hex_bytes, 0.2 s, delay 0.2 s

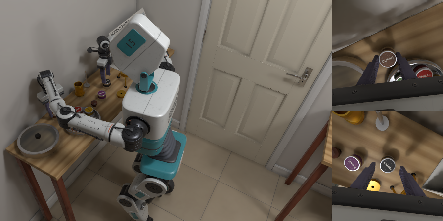R -271 1226 1438, 0 100 1, 22 -1 98, 70. L -514 1259 1149, 0 100 -1, 68 0 73, 49. Base. Camera 1305, 6 72 69, 100 -9 0

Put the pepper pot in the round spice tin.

8008008008008008007457468166688047FF889AE1800800800
